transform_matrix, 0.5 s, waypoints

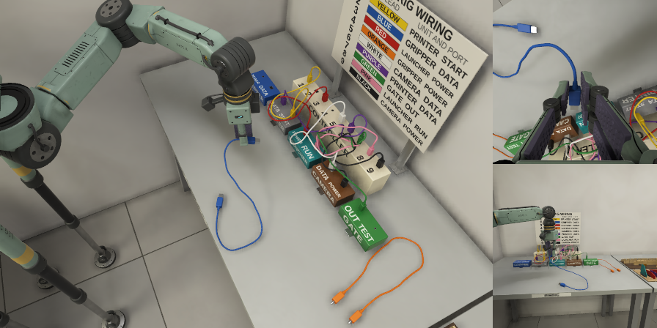R 714 -84 160, 8 -2 -100, 32 95 0, 15. Base. Camera 523 -655 896, 19 54 -82, 94 -33 0
matrix: -0.943 0.324 0.076 0.714 0.323 0.946 -0.024 -0.084 -0.080 0.002 -0.997 0.160; gripper: 0.015
base: 0.000 0.000 0.000

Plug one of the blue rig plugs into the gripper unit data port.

matrix: -0.294 0.956 -0.001 0.752 0.955 0.294 0.030 -0.011 0.029 0.007 -1.000 0.184; gripper: 0.000
